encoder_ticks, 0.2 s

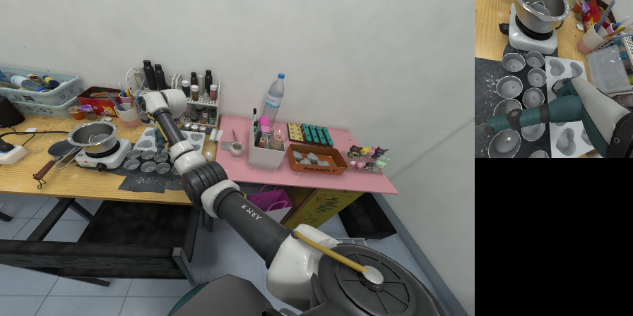R joints 74 -3 49 8 -91 -15, 709 -176 52, -28 -3 -96, 90 33 -28, 96, tips 95 -23 82, 20 42 63, 5 135 116, -12 104 122, -21 37 55. Torso joints 172. Base. Head -38 36. Camera 169 -56 543, 49 -50 -72, -60 -79 13
2889,2019,2607,2140,1011,1882,96,95,-23,82,20,42,63,5,135,116,-12,104,122,-21,37,55,172,0,0,2048,1617,2458

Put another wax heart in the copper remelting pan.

2894,2028,2642,2133,979,1909,96,95,-23,83,20,41,64,6,141,113,-13,100,123,-21,37,55,172,0,0,2048,1617,2457
